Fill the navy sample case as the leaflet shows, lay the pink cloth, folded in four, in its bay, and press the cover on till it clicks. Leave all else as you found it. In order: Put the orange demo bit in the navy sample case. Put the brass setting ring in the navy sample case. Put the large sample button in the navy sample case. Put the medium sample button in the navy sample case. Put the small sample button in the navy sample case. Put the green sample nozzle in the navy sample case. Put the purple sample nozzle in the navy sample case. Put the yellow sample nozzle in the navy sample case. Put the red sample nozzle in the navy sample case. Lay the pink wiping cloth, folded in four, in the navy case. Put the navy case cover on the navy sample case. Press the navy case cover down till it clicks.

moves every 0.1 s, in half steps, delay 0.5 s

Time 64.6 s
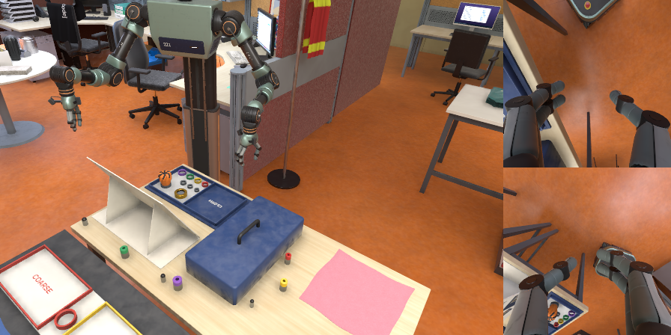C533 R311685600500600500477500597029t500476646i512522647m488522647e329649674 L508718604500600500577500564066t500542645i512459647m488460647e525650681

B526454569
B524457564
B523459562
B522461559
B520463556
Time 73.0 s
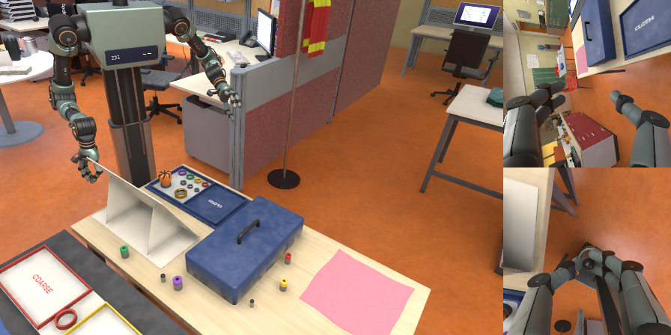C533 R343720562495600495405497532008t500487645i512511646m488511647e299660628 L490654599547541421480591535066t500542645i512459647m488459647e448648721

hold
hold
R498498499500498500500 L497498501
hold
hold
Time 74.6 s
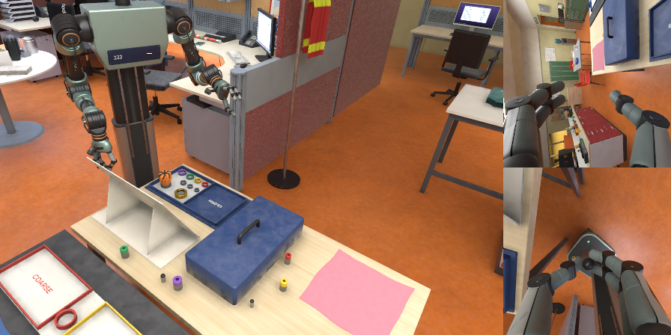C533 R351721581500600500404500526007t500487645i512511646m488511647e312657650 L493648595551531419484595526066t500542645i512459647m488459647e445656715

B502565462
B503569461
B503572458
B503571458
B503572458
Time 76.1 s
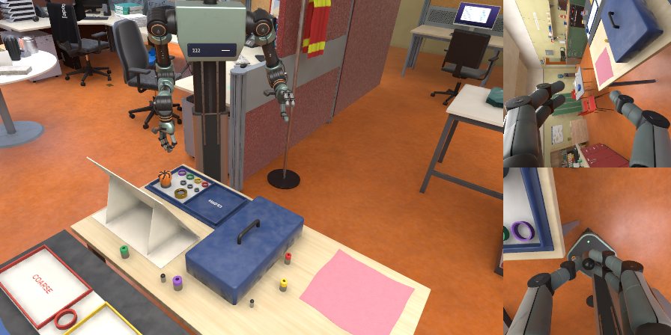C533 R414720629500600500422500563007t500487645i512511646m488511647e405657709 L550649586514531406495595530066t500542645i512459647m488459647e553656714

B500517491
B500509495
B501504496
B505504493
B511508486
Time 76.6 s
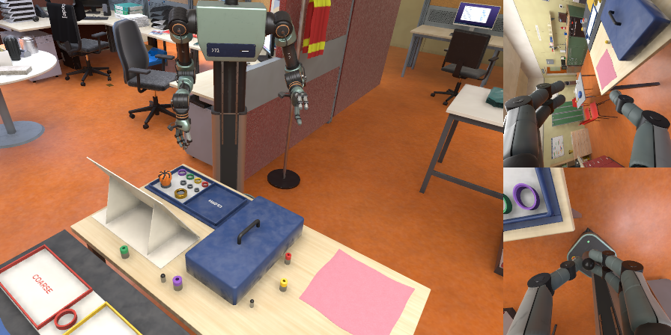C533 R430720636500600500428500569007t500487645i512511646m488511647e426657715 L561649580506531405498595531066t500542645i512459647m488459647e573656709

B518514478
B524519471
B529523465
B534527458
B539531451
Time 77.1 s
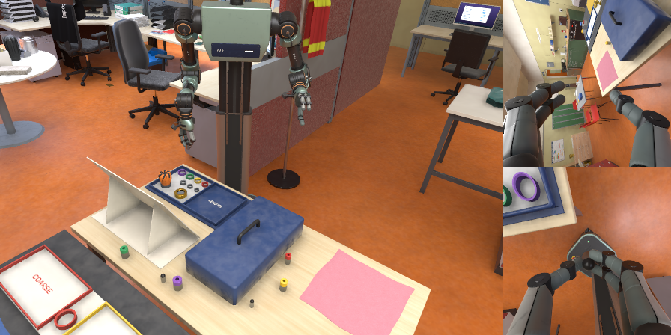C533 R431720637500600500430500571007t500487645i512511646m488511647e430657715 L561648578503531405499595531066t500542645i512459647m488459647e578656704

B543533446
B546535443
B551538437
B554540434
B556541432
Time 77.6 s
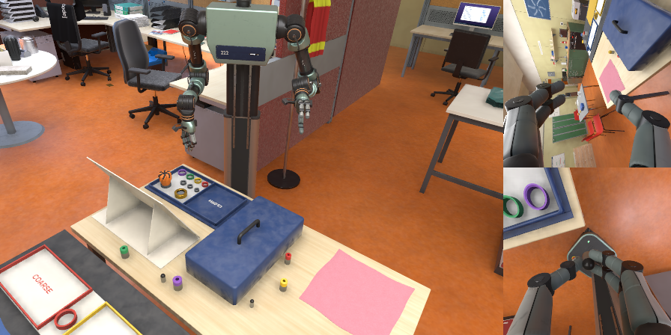C533 R436720630500600500440500580007t500487645i512511646m488511647e446657707 L557648554491531405503595531066t500542645i512459647m488459647e590656675

B557542430
B558543428
Ri500493498m500488495 B558543429
B558543430
B559543428
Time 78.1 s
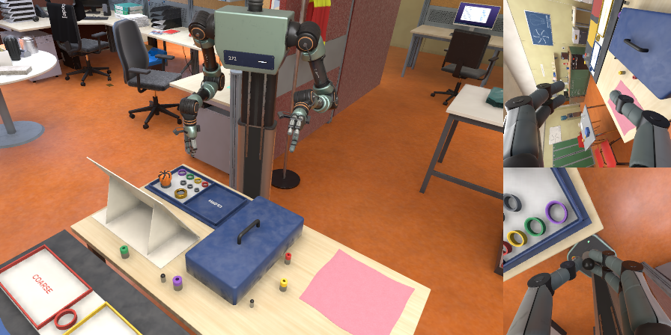C533 R440720616500600500459500591007t500487645i512511646m488511647e467657689 L541648515470531410510595529066t500542645i512459647m488459647e600656624

B557542430
B552539436
B551538437
B547535442
B543533446
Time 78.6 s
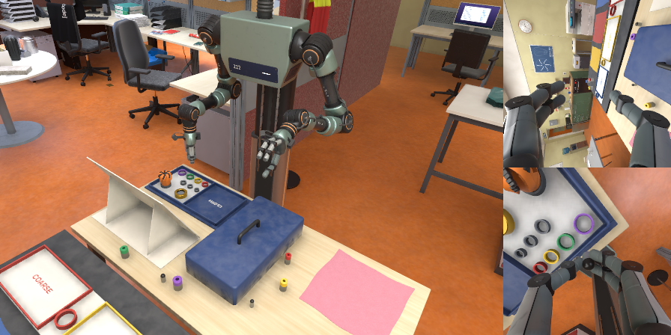C533 R441720600500600500485500599007t500487645i512511647m488511647e487657662 L511648476447531421517595526066t500542645i512459647m488459647e598656565

B539530451
B534527457
B529523463
B524520469
B519515477
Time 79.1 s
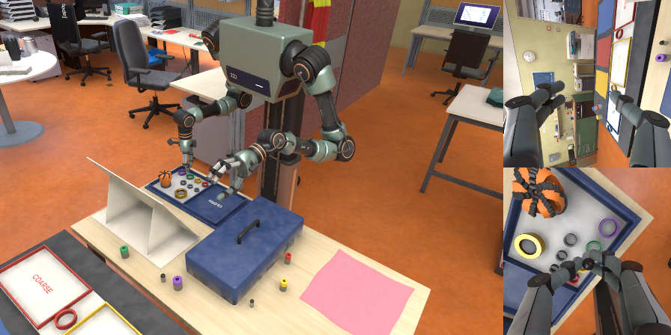C533 R437720585500600500508500600007t500487645i512511647m488511647e497657637 L477649448430531436523595521066t500542645i512459647m488459647e583656517

R501498504 L502496507 B512510485
B507505492
hold
hold
hold
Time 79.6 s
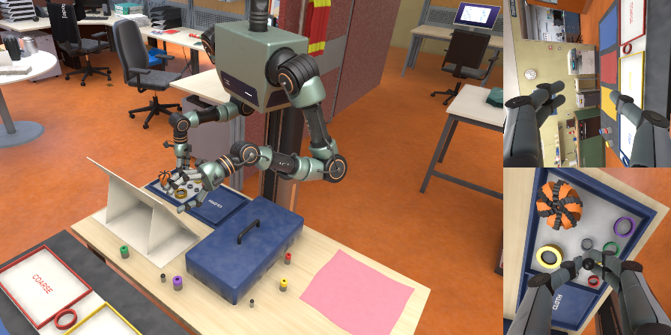C533 R434720578500600500522500597007t500487645i512511647m488511647e500657622 L454649436422531446525595518066t500542645i512459647m488459647e570656491

hold
hold
R501518504500492500500
R500536513500484500500
R501538515500484500500
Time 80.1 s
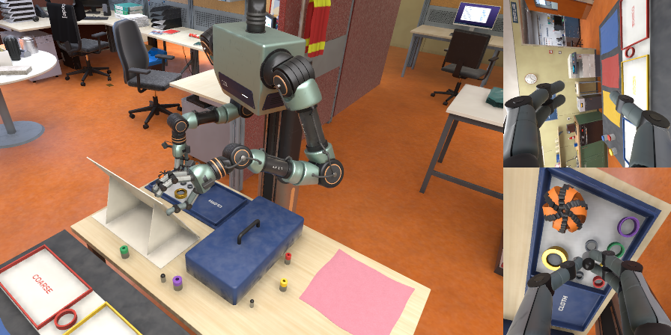C533 R434720577500600500524500597007t500487645i512511647m488511647e500657620 L450648435420531448526595517066t500542645i512459647m488459647e568656489

R502530511499486502500
R502516507
hold
R500498500500500500500
hold
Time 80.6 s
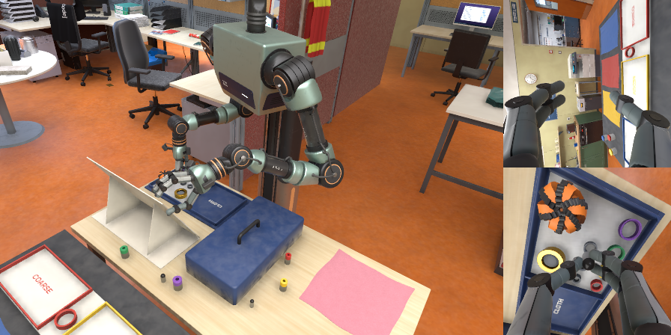C533 R433725578500600500517500598007t500487645i512511647m488511647e499657622 L450649435420531448526595517066t500542645i512459647m488459647e568656489

hold
hold
R500500500504500499500
R499502497509500499500
R499504496509500499500
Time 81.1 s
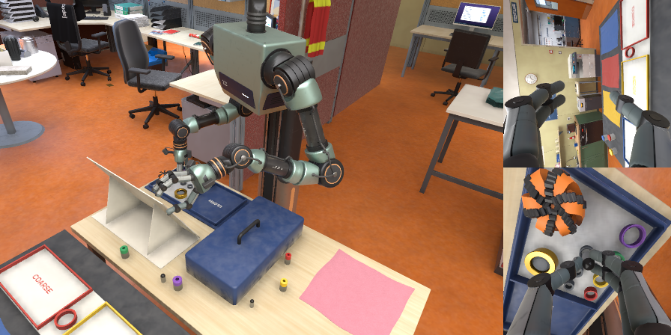C533 R434728579500600500513500599007t500487645i512511647m488511647e499657623 L450648435420531448526595517066t500542645i512459647m488459647e568656489

R501506496
R502508501
R501508503500500500500
R501508503
R500508500
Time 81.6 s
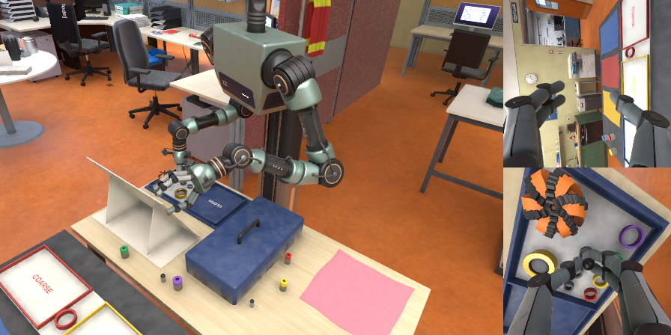C533 R433729579501600505513495599007t500487645i512511647m488511647e499658618 L450648435420531448526595517066t500542645i512459647m488459647e568656489

R502508501
R502510501
R501506503
R499502502
hold
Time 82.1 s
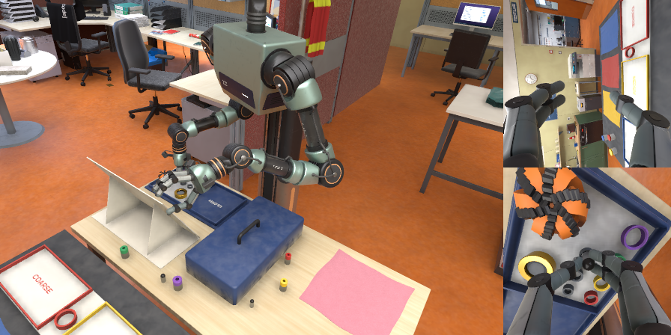C533 R433731579501600505513494599007t500487645i512511647m488511647e499658618 L450648435420531448526595517066t500542645i512459647m488459647e568656489

hold
Rt500509497i500494498m500491496
Rt500503499i500498499m500497499
Rt500499500i500501500m500501500
Rt500498500i500502500m500502500
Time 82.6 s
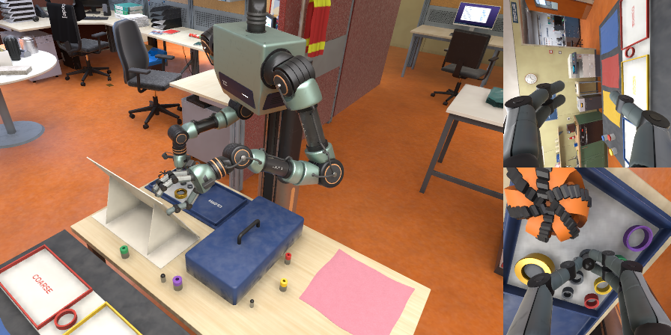C533 R433733579501600505513494599007t500487645i512511647m488511647e498658618 L450648435420531448526595517066t500542645i512459647m488459647e568656489

Rt500497500i500503500m500503500
Rt500496500i500504500m500504500
Rt500491500i500511500m500510500
Rt500494500i500509500
Rt500496500m500506500
hold
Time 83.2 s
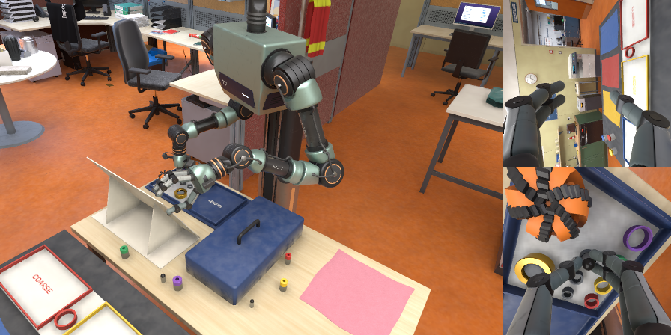C533 R433733579501600505513494599012t500484645i512512647m488513647e498658618 L450648435420531448526595517066t500542645i512459647m488459647e568656489

hold
hold
R502478501 L499522485506494496500t500491500i500508500m500508500
R502456501 L499548468510488489500t500488500i500512500m500512500
R500442500 L499570455517482483500t500488500i500512500m500512500
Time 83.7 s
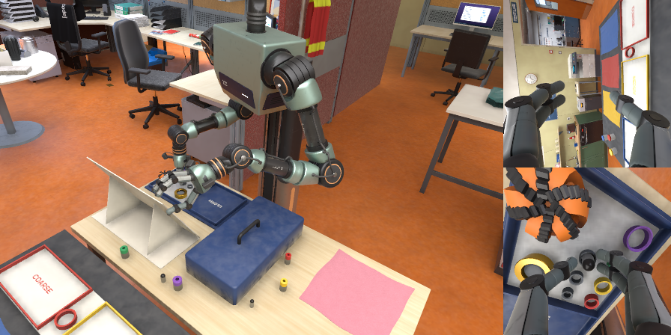C533 R433733579501600505513494599029t500477646i512523647m488523647e498658618 L450648435420531448526595517066t500542645i512459647m488459647e568656489

R500440500 L499584451520480480500t500488500i500512500m500512500
R500438500 L496594452525478479500t500499500i500501500m500501500
R499444502 L497592461526480480500t500494499i500504499m500505499
R501452503 L496594471530480477500t500495500i500505500m500505500
R501464503 L494596481530480475500t500495500i500505500m500505500
R501480503 L492600493533480474500t500497500i500504500m500504500
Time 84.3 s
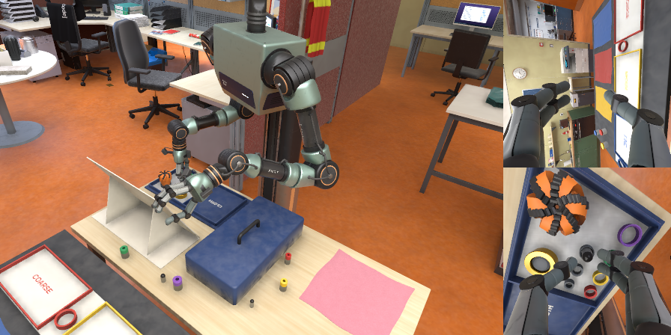C533 R433724579500600505513495599029t500477646i512523647m488523647e500658618 L450660427429543444532590529044t500531645i512470647m488470647e560659488

L490600505537482473500t500497499m500503499
L484596522542484471500t500492497i500506498m500506498
L480588537543486469500t500499500i500501500m500501500
L476578555544490467500t500496499i500504499m500504499
L474564567543492469500t500504502i500498501m500498501
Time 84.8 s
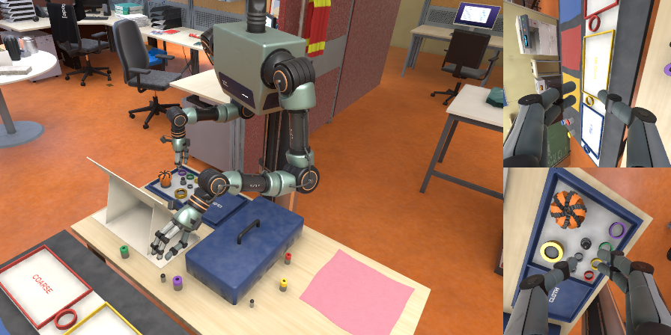C533 R433711579501600505513495599029t500477646i512523647m488523647e500658617 L449688418452570448542571557029t500523645i512477647m488477647e543662487

L476542568537496473500i500499501
L479528565532498475500
L485516554524500481500
L489508543520502486500
R502498501 L496502524511502493500
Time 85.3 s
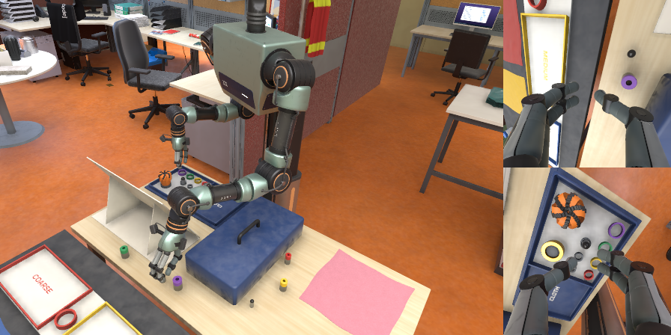C533 R433711579501600506513494599029t500477646i512523647m488523647e500658617 L444713428481595476548530583021t500519644i512481646m488481645e519660486

L500498506503500497500
hold
L502498501
hold
hold
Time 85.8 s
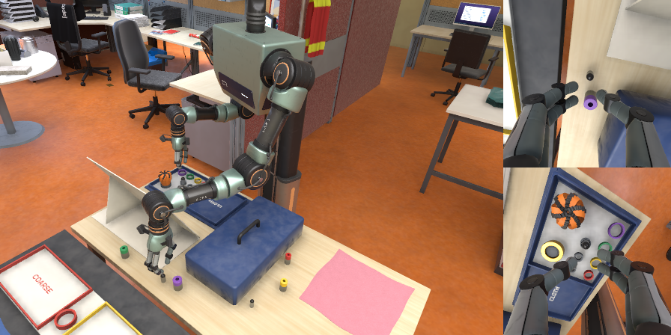C533 R433711579501600505513495599029t500477646i512523647m488523647e500658617 L440719443500600500550501587026t500522645i512479647m488480646e507656486

hold
L501522503500506500500
L499546504500512500500
R502498501 L497554503499514502500
L497550503499514502500
L499540504499510502500
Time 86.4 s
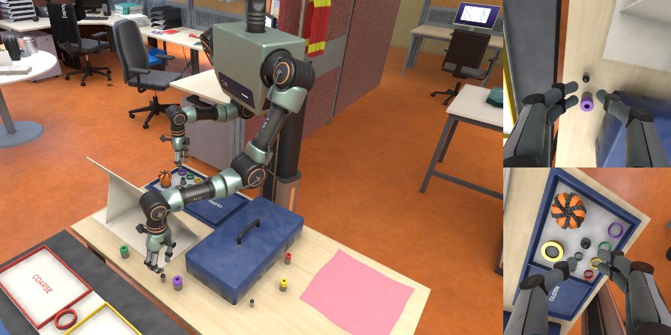C533 R433711579501600505513494599029t500477646i512523647m488523647e500658617 L440719443500600500550500587026t500522645i512479647m488480646e507656486

L499530504500508500500
L499514502
hold
L502498501
hold
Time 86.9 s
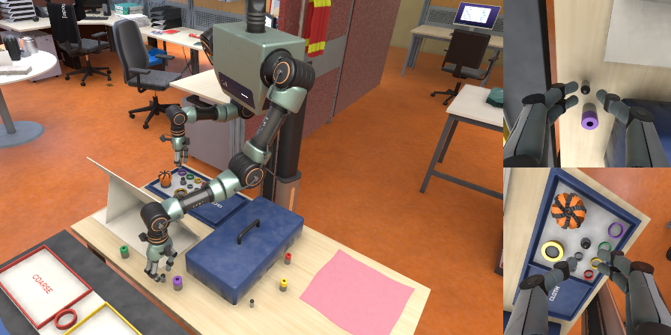C533 R433711579501600505513494599029t500477646i512523647m488523647e500658617 L439732444500600500559500581026t500522645i512479647m488480646e505655485

hold
Lt500496500i500504500m500503500
L504498499t500495500i500505500m500504500
L504498499499500502500t500495500i500505500m500504500
Lt500495500i500505500m500504500
Lt500495500i500505500m500504500
Lt500495500i500505500m500504500
Lt500495500i500506500m500504500
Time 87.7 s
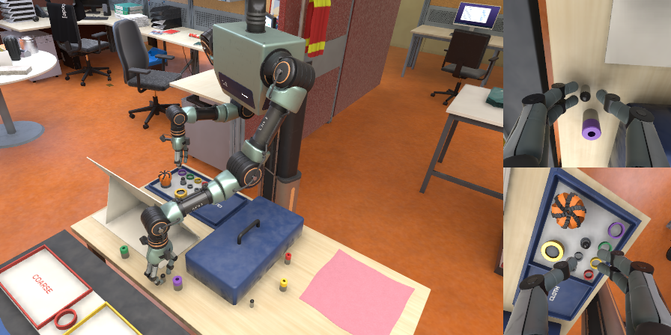C533 R433711579501600505513494599029t500477646i512523647m488523647e500658617 L439734444500600500560500580023t500521645i512481647m488481646e504654484

Lt500498500i500503500m500504500
Lt500501500i500500499m500504500
Lm500505500
Lt500496499i500504499m500501500
Lt500491497i500507498m500502499
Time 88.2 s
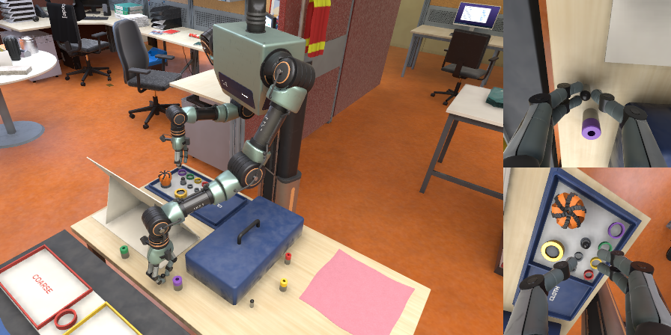C533 R433711579501600505513494599029t500477646i512523647m488523647e500658617 L439734444499600500560501580010t500513646i512487647m488486646e504655485

Lt500490496i500508498m500502498
Lt500492497m500504498
L501494503
L502476501i500508497
L502456501
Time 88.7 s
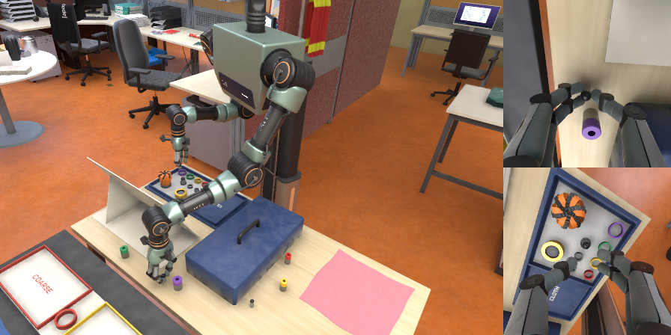C533 R433711579501600505513494599029t500477646i512523647m488523647e500658617 L439734443499600500560501580007t500513646i512488647m488490647e504655485

L500438500t500492497
L505424498500498500500
L529422491502492501500i500509497m500505498
L557430482502486501500t500491496m500506497
L582446479501480503500i500510496
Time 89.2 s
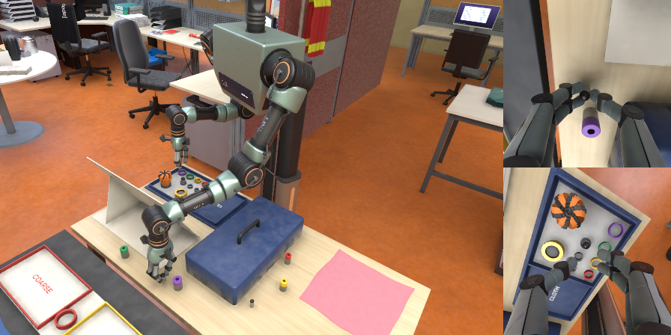C533 R433711579501600505513494599029t500477646i512523647m488523647e500658617 L439731443499600500560501580005t500511645i512489647m488490646e506655485

L599456480499478504500
L603460492499480502500m500505498
L597458503500486500500
L592452516500490500500
L588448527501494498500
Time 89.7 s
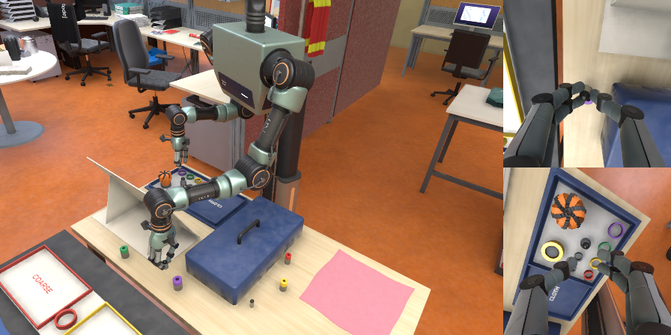C533 R433711579501600505513495599029t500477646i512523647m488523647e500658617 L446713441498600500555501584005t500511645i512489647m488490646e517659484

L582448538501500496500
L576452544504504495500
L565476545
L546508538501504496500
L527528525
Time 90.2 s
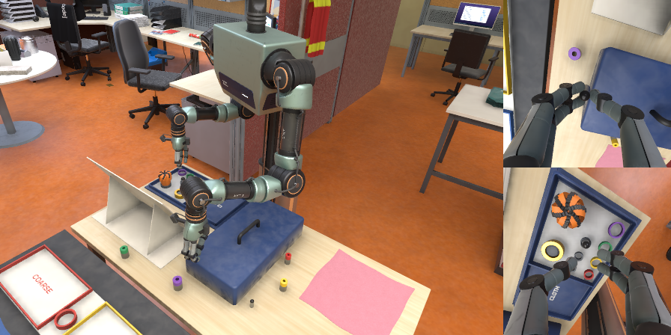C533 R433711579501600505513494599029t500477646i512523647m488523647e500658617 L472701441496600498542503591004t500511645i512489647m488490646e545660479

L509532512
L501522503503500499500
hold
hold
hold
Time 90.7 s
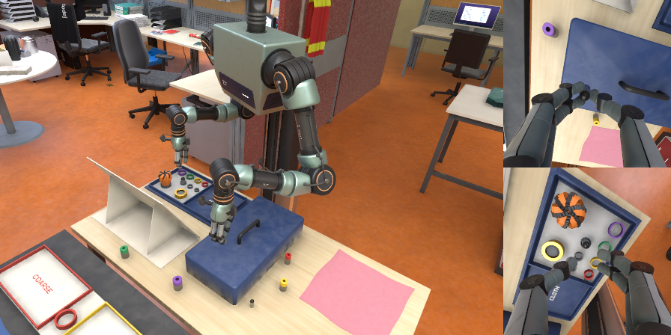C533 R433711579501600506513494599029t500477646i512523647m488523647e500658617 L489696451499600500545501589004t500511645i512489647m488490646e561657480

B499499499
B492496492
B478490480
B464485467
L508492513497500501500 B454481458
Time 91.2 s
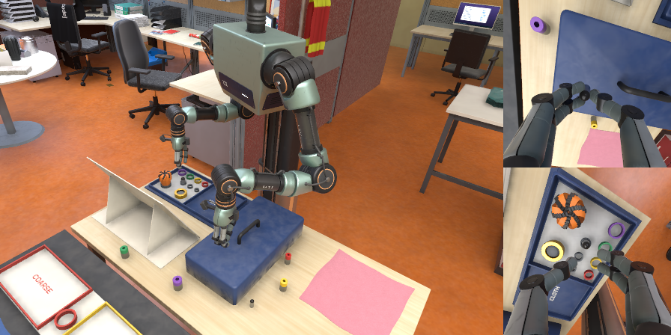C533 R433711578501600506513494599029t500477646i512523647m488523647e500658617 L489700451500600501545499589004t500511645i512489647m488490646e561657481

B451479455
L505494508 B455481459
B465485467
B479491480
B493495490
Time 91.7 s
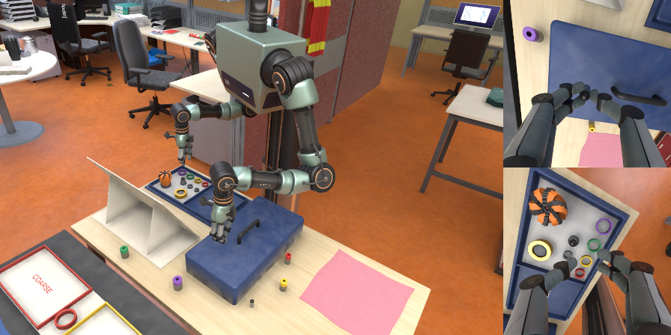C533 R440711593502600506520494598029t500477646i512523647m488523647e514657631 L487700462500600502551499586004t500511645i512489647m488490646e563657490

B499493487
B499484474
B496473460
B494464448
B491458437
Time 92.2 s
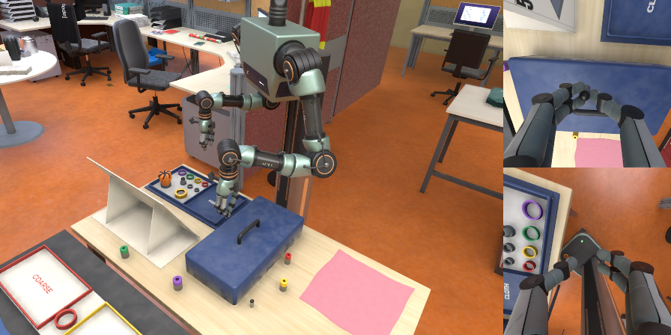C533 R458711621501600505531495595029t500477646i512523647m488523647e530658645 L489699486499600500561500580004t500511645i512489647m488490646e564657500

B490454431
B490452427
B490452426
B490454428
B491458435
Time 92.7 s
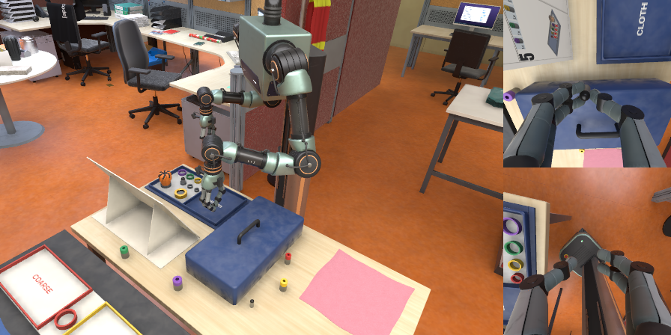C533 R459711643503600505544494590029t500477646i512523647m488523647e536658662 L471700504500600501571499571004t500511645i512489647m488490646e547657513

B493464445
B495472457
B496480470
B498491485
hold
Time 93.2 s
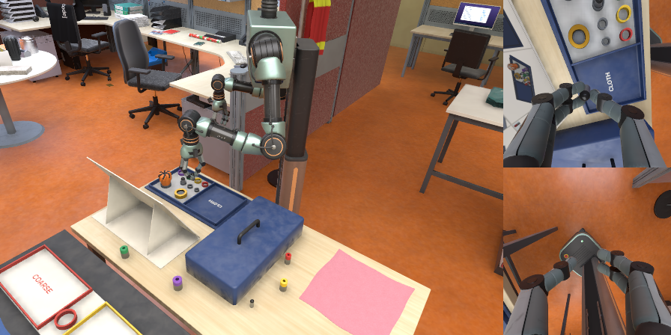C533 R473711687504600504566494575029t500477646i512523647m488523647e552658684 L449700550500600501587499549004t500511645i512489647m488490646e524657538

hold
hold
hold
hold
hold
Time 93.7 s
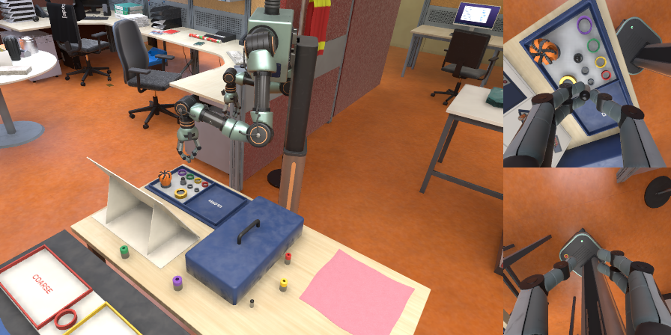C533 R484711706504600503574495567029t500477646i512523647m488523647e560658691 L444699573500600500592500539004t500511645i512489647m488490646e517657548

hold
hold
hold
L502528501500496500500
L501558503500492500500
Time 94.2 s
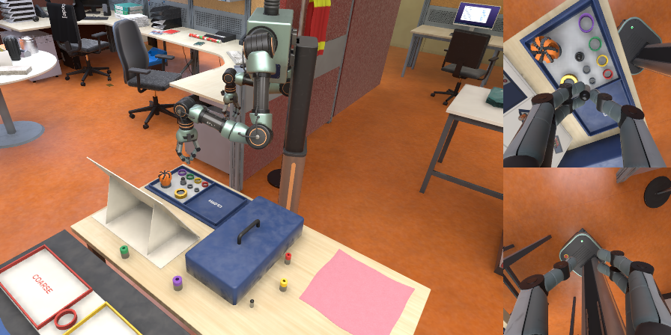C533 R483711705504600504574494567029t500477646i512523647m488523647e559658691 L443700572500600501592500539004t500511645i512489647m488490646e517657548

L502580505500490500500
L500584506499490502500
L501582504499490502500
L501570503499492502500
L501554503499494502500
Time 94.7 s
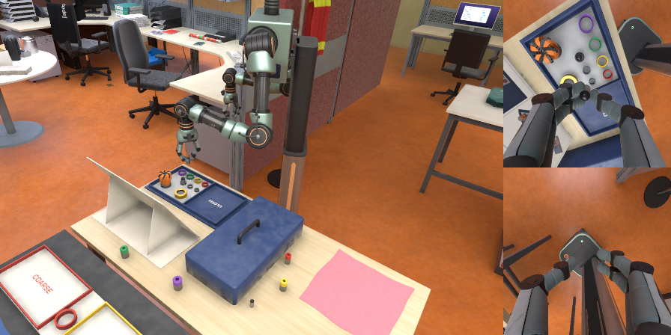C533 R483711705504600504574494567029t500477646i512523647m488523647e559658691 L443704572500600501591499541004t500511645i512489647m488490646e519658551

L501538503500494500500
L501518503
hold
Li500510496m500504499
L503498499
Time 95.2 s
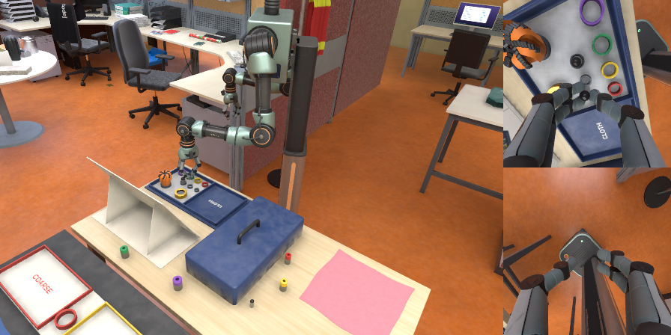C533 R484711705504600504574494567029t500477646i512523647m488523647e559658691 L443725573500600500588500548004t500511645i512489647m488490646e521661559

hold
hold
hold
hold
hold
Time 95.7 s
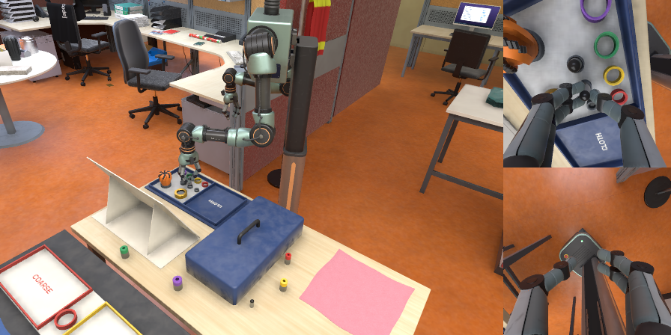C533 R484711705504600504574494567029t500477646i512523647m488523647e559658691 L443729573500600501587500550005t500511645i512489647m488490646e521661560

L499498502
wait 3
L502498501496500505500
L504500501491500512500
L506502502491500512500
L506504502
